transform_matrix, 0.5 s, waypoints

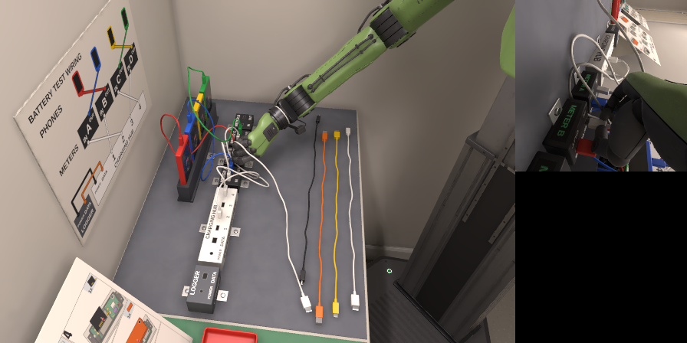R 397 -472 53, 68 -54 -50, 66 75 8, 2, tips 17 35 106, 18 58 109, 6 45 63, -10 43 56. Base. Camera 778 227 824, -38 -57 -73, -83 55 0
matrix: -0.329 0.660 0.675 0.397 0.383 0.747 -0.544 -0.472 -0.863 0.080 -0.498 0.053; gripper: 0.002; thumb: 0.017 0.035 0.106; index: 0.018 0.058 0.109; middle: 0.006 0.045 0.063; ring: -0.010 0.043 0.056
base: 0.000 0.000 0.000

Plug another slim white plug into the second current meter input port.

matrix: -0.331 0.661 0.673 0.398 0.383 0.747 -0.544 -0.472 -0.862 0.077 -0.500 0.055; gripper: 0.000; thumb: 0.018 0.042 0.103; index: 0.020 0.050 0.105
